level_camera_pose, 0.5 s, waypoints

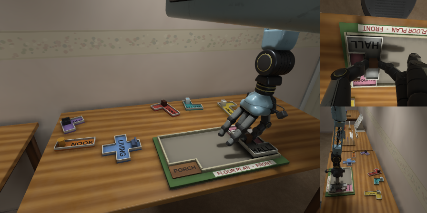R 345 419 570, -6 100 -3, -97 -7 -24, 19, tips 0 -23 174, 30 104 173, 0 19 177, -30 99 175. Camera 491, 1 47 88, 100 -1 0
R586605393494600497403493476019t500500500i500500500m500500500r500500500

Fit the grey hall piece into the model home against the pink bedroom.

R587608393494600497403493476004t500528487i500505496m500459478
